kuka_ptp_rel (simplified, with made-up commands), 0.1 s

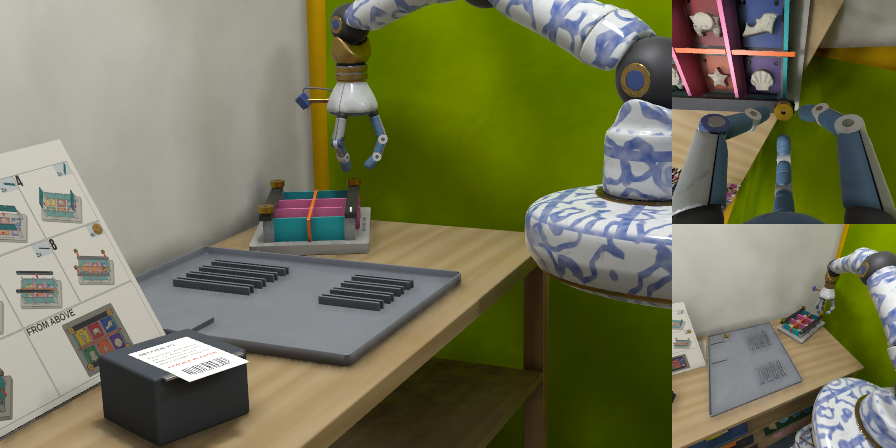R joints 21 59 0 51 1 70 73, 639 -221 910, 0 3 -100, -7 -100 -3, 38, tips 0 -27 146, 24 14 147, -24 13 146. Torso joints 538. Base. Camera -255 1605 1286, 44 -87 -24, -89 -45 -4

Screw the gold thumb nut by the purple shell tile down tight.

PTP_REL {A1 0.00, A2 0.46, A3 -0.03, A4 0.15, A5 0.04, A6 -0.62, A7 -0.04}
GRIP(26.4)
